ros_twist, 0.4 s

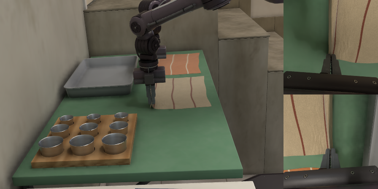R 557 -151 29, 0 0 -100, 100 -1 0, 2. L 561 156 30, -1 0 -100, -100 0 1, 2. Base. Camera 485 1456 556, 8 -93 -36, -100 -5 -8

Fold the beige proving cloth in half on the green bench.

right_twist: {linear: {x: -0.026, y: 0.001, z: 0.056}, angular: {x: -0.01, y: 0.01, z: 0.00}}
right_gripper: {position: 0.000}
left_twist: {linear: {x: -0.025, y: 0.000, z: 0.056}, angular: {x: 0.00, y: 0.00, z: 0.00}}
left_gripper: {position: 0.000}
cmd_vel: {linear: {x: 0.000, y: 0.000}, angular: {z: 0.000}}
